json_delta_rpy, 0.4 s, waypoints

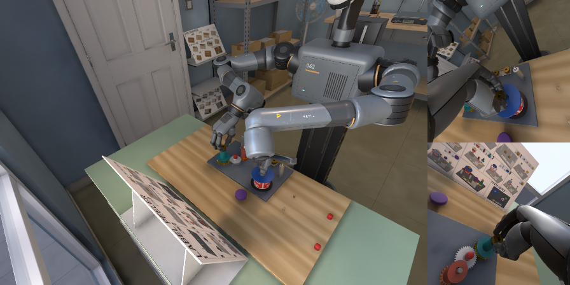R 569 -167 103, 8 -3 -100, 97 -22 8, 16, tips 12 31 122, 25 63 124, 6 65 125, -13 41 59. L 572 24 108, 1 0 -100, 88 48 1, 18, tips 18 -30 123, 25 -66 124, 6 -64 124, -13 -41 58. Base. Camera 1032 287 662, -52 -57 -64, -70 71 -6

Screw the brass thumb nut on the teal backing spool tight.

{"right": {"position": {"x": 0.5, "y": -0.4, "z": -0.2}, "rotation": {"roll": 0.2, "pitch": 0.0, "yaw": -18.4}, "grip": 0.02, "thumb": {"thumb_x": 11.9, "thumb_y": 37.8, "thumb_z": -17.9}, "index": {"index_x": -1.9, "index_y": -18.1, "index_z": -6.9}, "middle": {"middle_x": 0.0, "middle_y": -22.4, "middle_z": -11.1}, "ring": {"ring_x": 0.0, "ring_y": 1.0, "ring_z": -1.5}}, "left": {"position": {"x": -0.5, "y": -0.2, "z": 0.4}, "rotation": {"roll": 0.6, "pitch": 0.3, "yaw": -40.1}, "grip": 0.03, "thumb": {"thumb_x": 0.7, "thumb_y": -7.4, "thumb_z": -2.4}, "index": {"index_x": -0.5, "index_y": 4.6, "index_z": -1.0}, "middle": {"middle_x": 0.0, "middle_y": 3.4, "middle_z": -0.6}, "ring": {"ring_x": 0.1, "ring_y": -0.5, "ring_z": -0.9}}, "base": {"forward": -0.1, "left": 0.0, "turn_left": 0.0}}
